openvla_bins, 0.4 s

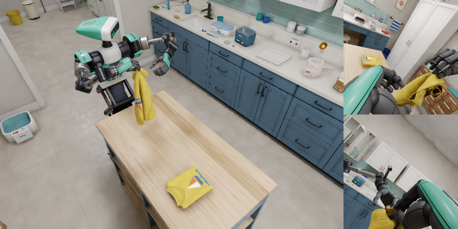R -205 -271 1349, 62 16 77, 50 -83 -24, 0, tips 16 37 124, 22 50 126, 5 51 126, -13 47 121, -28 49 109. L -113 -283 1443, -82 58 1, -43 -61 66, 40, tips 16 -21 124, 21 -75 125, 4 -77 125, -12 -77 122, -27 -79 109. Base. Camera 1200, -5 -72 -69

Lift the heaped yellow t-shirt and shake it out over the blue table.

128 128 128 128 128 128 0 128 128 128 128 128 128 128 128 128 128 128 128 128 128 128 99 143 122 129 129 127 115 127 142 130 128 122 129 128 125 129 128 128 128 128 128 128 128 128 128
